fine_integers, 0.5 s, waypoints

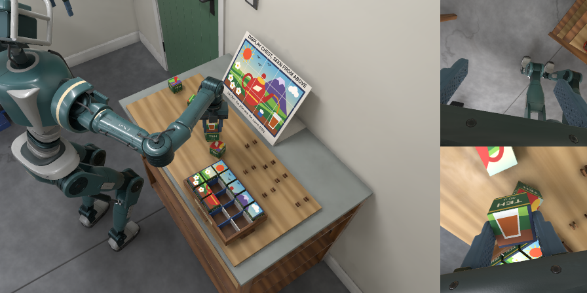R 354 -523 952, -7 -3 -100, 64 -77 -2, 47. L 413 358 1104, 0 0 -100, 0 -100 0, 110. Base. Camera -322 -1051 2011, 48 35 -81, 59 -81 0
35364,-52344,95226,29526,10630,-1137,4685,41348,35806,110422,31405,10,1,11000,0,0,0

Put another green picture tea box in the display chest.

21558,-66336,95142,30921,1947,-1788,4286,41361,35815,110418,31414,8,3,11000,-2,-20,0
